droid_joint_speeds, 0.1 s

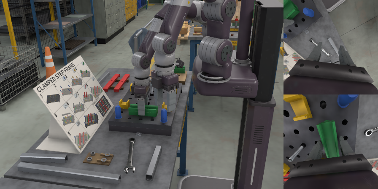R joints -52 50 16 75 0 40 52, 353 192 51, 0 0 -100, 1 100 0, 56. L joints 48 -3 28 126 0 30 0, 230 379 172, 0 -1 -100, -75 66 0, 55. Torso joints 724. Base. Camera 87 1341 643, 21 -89 -40, -98 -21 -3

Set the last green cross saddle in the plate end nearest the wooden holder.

[0.00, -0.20, -0.05, 0.08, 0.00, 0.18, 0.00, 0.41, 0.00, 0.00, 0.00, 0.00, 0.00, 0.00, 0.00, 0.41, 0.000, 0.000, 0.000, 0.00]
